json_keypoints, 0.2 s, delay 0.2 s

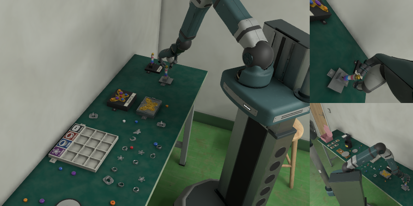R 116 -571 106, -29 -17 -94, 50 -86 0, 26, tips 15 26 125, 24 67 126, 6 67 125. Base. Camera 965 846 1083, -39 -70 -60, -89 45 6
{"arm": {"points": [151.3, -550.6, 218.9, 104.7, -550.8, 105.9, 127.9, -590.7, 105.8], "thumb": [14.7, 25.9, 124.6], "index": [23.6, 67.0, 125.6], "middle": [6.4, 67.1, 125.1]}, "base": [0.0, 0.0, 0.000]}

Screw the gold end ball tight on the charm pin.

{"arm": {"points": [151.5, -550.6, 218.4, 107.9, -556.0, 105.4, 124.9, -585.4, 105.4], "thumb": [14.7, 32.9, 124.6], "index": [23.6, 61.0, 125.6], "middle": [6.4, 62.1, 125.1]}}
